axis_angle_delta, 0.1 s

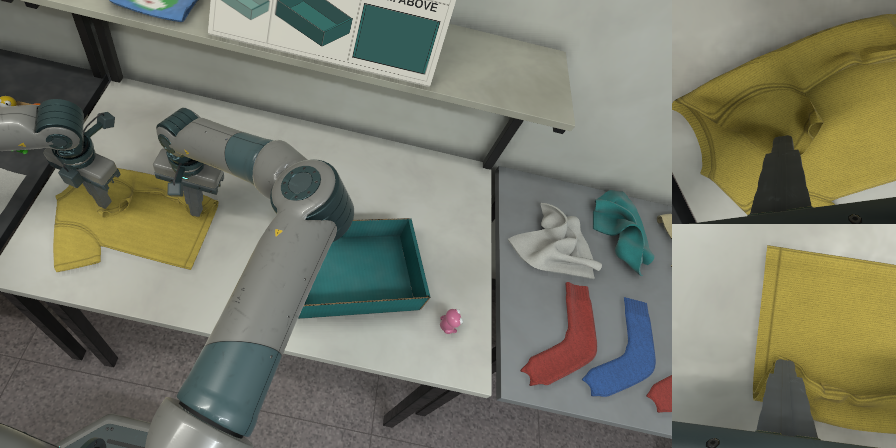R 659 -53 789, 1 0 -100, 3 100 0, 0. L 623 146 789, 6 -1 -100, -21 -98 0, 0. Base. Camera 96 -346 1745, 54 -2 -84, 19 -97 14

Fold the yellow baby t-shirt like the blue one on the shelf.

right position: -1.7 -0.1 1.6; rotation: -0.04 -0.51 -0.86 7.0
left position: -1.7 0.1 1.6; rotation: -0.15 -0.41 -0.90 7.2
base: 0.0 0.0 0.0
